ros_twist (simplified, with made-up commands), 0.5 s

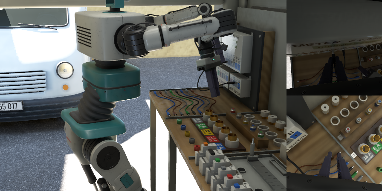R 472 -166 86, 10 -27 -96, -94 -35 0, 18. L 614 -27 199, 17 -34 -92, -33 -90 28, 10. Base. Camera -511 -1349 540, 44 85 -29, 88 -47 -1

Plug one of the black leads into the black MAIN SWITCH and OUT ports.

right_twist: {linear: {x: 0.000, y: 0.000, z: 0.000}, angular: {x: 0.00, y: 0.00, z: 0.00}}
right_gripper: {position: 0.018}
left_twist: {linear: {x: 0.030, y: -0.010, z: -0.002}, angular: {x: 0.00, y: 0.00, z: 0.00}}
left_gripper: {position: 0.000}
cmd_vel: {linear: {x: 0.000, y: 0.000}, angular: {z: 0.000}}
